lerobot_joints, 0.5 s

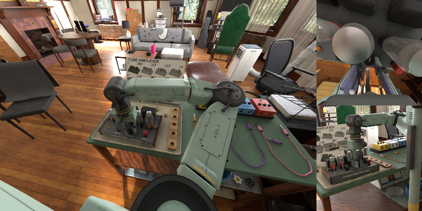R joints 21 102 -77 130 -73 93 -88, 474 252 83, 1 -1 -100, 31 -95 2, 22. Torso joints 602. Base. Camera 233 26 536, 69 23 -69, 32 -95 0
{"j1.pos": 20.9, "j2.pos": 102.2, "j3.pos": -76.8, "j4.pos": 129.5, "j5.pos": -72.6, "j6.pos": 93.0, "j7.pos": -87.7, "grip.pos": 18, "t1.pos": 601.7, "forward.pos": 0.0, "left.pos": 0.0, "turn_left.pos": 0.0}

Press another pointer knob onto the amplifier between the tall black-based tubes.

{"j1.pos": 21.6, "j2.pos": 101.1, "j3.pos": -78.0, "j4.pos": 129.9, "j5.pos": -74.8, "j6.pos": 91.7, "j7.pos": -87.3, "grip.pos": 8, "t1.pos": 601.5, "forward.pos": 0.0, "left.pos": 0.2, "turn_left.pos": 0.0}
